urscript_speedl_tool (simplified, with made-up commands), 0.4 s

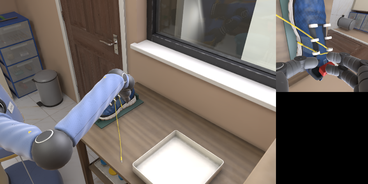R -124 812 1112, -22 70 67, -58 -65 49, 17, tips 0 -20 159, 15 19 160, -15 19 160. Base. Camera 961, -1 59 81, 100 2 0

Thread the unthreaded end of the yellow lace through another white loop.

speedl(in_tool([0.006, -0.038, 0.002, -0.29, 0.23, 0.96]), a=5)
rq_move(227)
set_thumb([0.000, 0.000, 0.000])
set_index([0.000, 0.000, 0.000])
set_middle([0.000, 0.000, 0.000])
set_base([0.000, 0.000, 0.000])
